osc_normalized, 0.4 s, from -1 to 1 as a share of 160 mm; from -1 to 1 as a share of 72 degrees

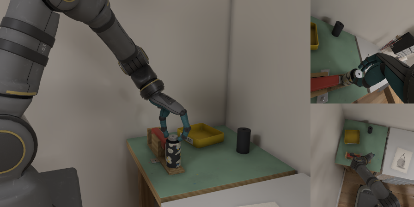R 424 175 100, 0 1 -100, 69 -72 -1, 29, tips 13 19 104, 20 60 106, 6 60 105. Base. Camera 166 -474 388, 30 91 -28, 95 -31 -2

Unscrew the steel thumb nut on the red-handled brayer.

[-0.004, 0.000, -0.003, -0.006, 0.000, -0.617, 0.29, 0.000, 0.000, 0.000, 0.000, 0.000, 0.000, 0.000, 0.000, 0.000, 0.000, 0.000, 0.000]
